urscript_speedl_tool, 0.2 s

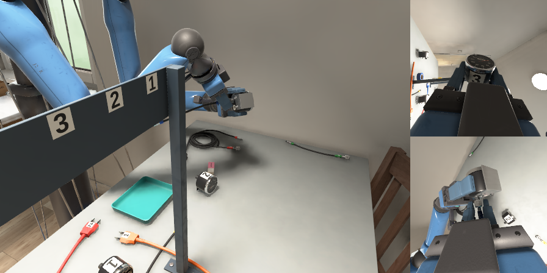R 63 283 733, 45 77 45, 33 32 -89, 22. L 108 285 739, 34 -34 -88, -13 -94 31, 56. Base. Camera 558, 1 48 88, 100 -2 0

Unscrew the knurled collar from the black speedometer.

speedl(in_tool([0.000, -0.004, 0.002, 1.60, 0.00, 1.14]), a=5) # right
rq_move(195) # right
speedl(in_tool([0.000, 0.000, 0.000, 0.00, 0.00, 0.00]), a=5) # left
rq_move(128) # left
set_base([0.000, 0.000, 0.00])
